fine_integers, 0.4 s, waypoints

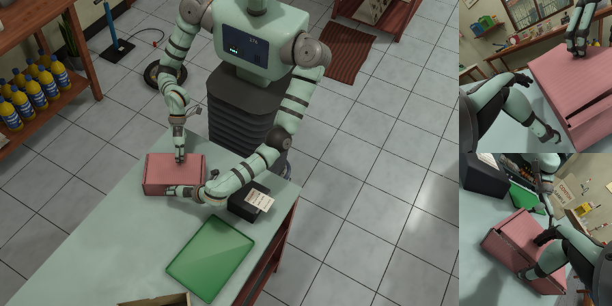R 431 -57 898, 6 4 -100, 86 50 7, 62, tips 13 3 104, 18 76 105, 4 78 105. L 550 31 853, -27 -34 -90, -53 83 -15, 81, tips 13 19 98, 18 -98 99, 3 -98 100. Base. Camera 1151 578 2180, -51 -30 -80, -53 85 2
43073,-5661,89775,15444,26940,951,6210,1282,271,10444,1765,7648,10532,375,7835,10507,54961,3115,85279,7250,-26627,3681,8060,1327,1895,9844,1830,-9775,9907,322,-9849,10046,0,0,0

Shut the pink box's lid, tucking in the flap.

42996,-5718,89505,15786,27553,-954,5982,1211,204,10441,1769,7601,10535,375,7436,10507,55543,4151,87368,7246,-26625,3687,8060,1317,1900,9840,1833,-9713,9878,327,-9869,10040,-3,12,-1
